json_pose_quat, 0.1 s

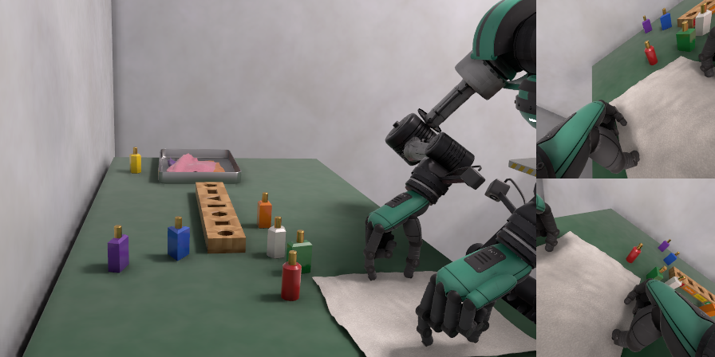R 391 41 19, -1 11 -99, 100 1 -1, 32, tips 15 15 124, 15 79 125, 6 44 74, -10 40 66, -22 39 60. L 397 241 20, 0 -10 -99, -100 -1 0, 32, tips 15 -15 124, 15 -79 125, 6 -44 74, -10 -41 66, -22 -39 60. Base. Camera 765 787 370, -20 -95 -24, -98 19 5
{"right": {"position": [0.391, 0.041, 0.019], "rotation": [0.043, -0.702, -0.710, -0.034], "gripper": 0.032, "thumb": [0.015, 0.015, 0.124], "index": [0.015, 0.079, 0.125], "middle": [0.006, 0.044, 0.074], "ring": [-0.010, 0.040, 0.066], "little": [-0.022, 0.039, 0.060]}, "left": {"position": [0.397, 0.241, 0.020], "rotation": [0.037, 0.709, -0.704, 0.035], "gripper": 0.032, "thumb": [0.015, -0.015, 0.124], "index": [0.015, -0.079, 0.125], "middle": [0.006, -0.044, 0.074], "ring": [-0.010, -0.041, 0.066], "little": [-0.022, -0.039, 0.060]}, "base": [0.000, 0.000, 0.000]}

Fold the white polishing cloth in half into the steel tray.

{"right": {"position": [0.392, 0.041, 0.013], "ring": [-0.010, 0.041, 0.066], "little": [-0.021, 0.039, 0.059]}, "left": {"position": [0.397, 0.242, 0.013], "rotation": [0.036, 0.709, -0.703, 0.034], "middle": [0.006, -0.043, 0.074], "little": [-0.021, -0.039, 0.060]}}
